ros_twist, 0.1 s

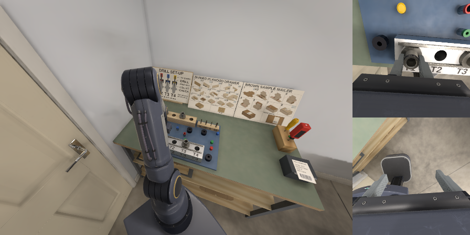R 391 -278 1197, 0 0 -100, 0 -100 0, 110. L 229 496 954, 0 0 -100, 57 -82 0, 32. Base. Head 54 45. Camera 20 66 1598, 42 57 -71, 80 -59 0

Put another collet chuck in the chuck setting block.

right_twist: {linear: {x: 0.000, y: 0.000, z: 0.000}, angular: {x: 0.00, y: 0.00, z: 0.00}}
right_gripper: {position: 0.110}
left_twist: {linear: {x: 0.000, y: 0.000, z: 0.000}, angular: {x: 0.00, y: 0.00, z: 0.00}}
left_gripper: {position: 0.046}
cmd_vel: {linear: {x: 0.000, y: 0.000}, angular: {z: 0.00}}
head: {pan: 0.00, tilt: 0.00}
